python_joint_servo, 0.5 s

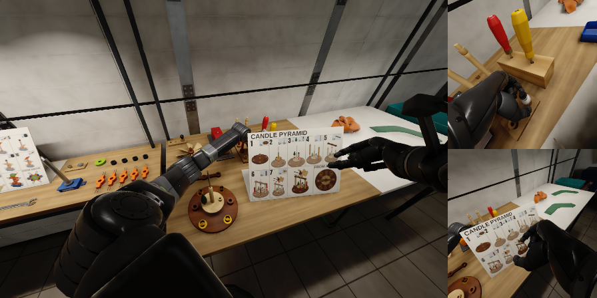R joints 73 22 -50 114 52 -85 89, 462 48 334, 0 64 -77, 100 -1 0, 21, tips 15 21 124, 15 72 126, 6 44 75, -10 40 66, -21 39 59. L joints 46 37 -27 65 40 -58 35, 644 379 52, 12 -28 -95, -91 -41 0, 21, tips 16 -21 124, 15 -72 126, 6 -43 74, -10 -40 66, -22 -39 60. Torso joints 340. Base. Head 44 39. Camera 61 61 602, 55 54 -64, 70 -72 -1
right.servo_j([1.268, 0.383, -0.876, 1.987, 0.912, -1.479, 1.552])
right.gripper.move(0.021)
right.move_thumb(0.015, 0.021, 0.124)
right.move_index(0.015, 0.072, 0.126)
right.move_middle(0.006, 0.044, 0.075)
right.move_ring(-0.010, 0.040, 0.066)
right.move_little(-0.021, 0.039, 0.059)
left.servo_j([0.795, 0.639, -0.471, 1.129, 0.698, -1.018, 0.617])
left.gripper.move(0.021)
left.move_thumb(0.016, -0.021, 0.124)
left.move_index(0.015, -0.072, 0.126)
left.move_middle(0.006, -0.043, 0.074)
left.move_ring(-0.010, -0.040, 0.066)
left.move_little(-0.022, -0.039, 0.060)
torso.move(0.340)
base.move(0.000, 0.000, 0.000)
head.move(0.769, 0.680)

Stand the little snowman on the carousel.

right.gripper.move(0.022)
right.move_middle(0.006, 0.044, 0.074)
right.move_ring(-0.009, 0.040, 0.066)
left.servo_j([0.790, 0.634, -0.473, 1.123, 0.694, -1.008, 0.617])
left.gripper.move(0.011)
left.move_thumb(0.015, -0.028, 0.125)
left.move_index(0.015, -0.062, 0.126)
left.move_middle(0.006, -0.044, 0.074)
left.move_little(-0.021, -0.039, 0.060)
